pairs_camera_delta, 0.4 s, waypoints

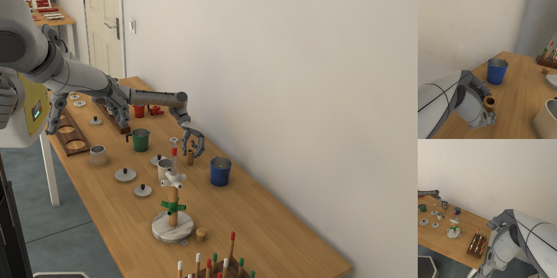R -225 -36 747, -19 70 69, 87 -21 45, 104, tips 9 -10 133, 25 112 135, 7 113 135, -11 113 131. L -80 65 1825, -19 97 -14, -97 -16 17, 28, tips 14 -26 134, 26 -70 135, 7 -70 136, -11 -43 71. Base. Camera 1059, 6 -85 -52

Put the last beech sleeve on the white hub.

R: position x=+0 y=+0 z=+0 | L: position x=+2 y=-22 z=-15 grip=-2 thumb thumb_x=+0 thumb_y=+1 thumb_z=+0 index index_x=+0 index_y=+7 index_z=+0 middle middle_x=+0 middle_y=-1 middle_z=-1 ring ring_x=+0 ring_y=+0 ring_z=+0 | base forward=+0 left=+0 turn_left=+0.0
